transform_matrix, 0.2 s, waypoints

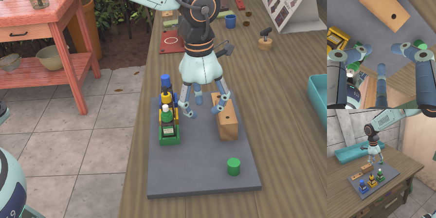R 480 269 947, -1 0 -100, 43 -90 -1, 41, tips 0 -28 147, 25 14 146, -25 14 146. Camera 624 -333 1423, -30 74 -60, 95 28 -12
matrix: 0.901 0.434 -0.007 0.480 0.434 -0.901 0.005 0.269 -0.004 -0.007 -1.000 0.947; gripper: 0.041; thumb: 0.000 -0.028 0.147; index: 0.025 0.014 0.146; middle: -0.025 0.014 0.146

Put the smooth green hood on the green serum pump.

matrix: 0.899 0.437 0.000 0.513 0.437 -0.899 0.002 0.233 0.001 -0.001 -1.000 0.930; gripper: 0.040; middle: -0.024 0.014 0.146
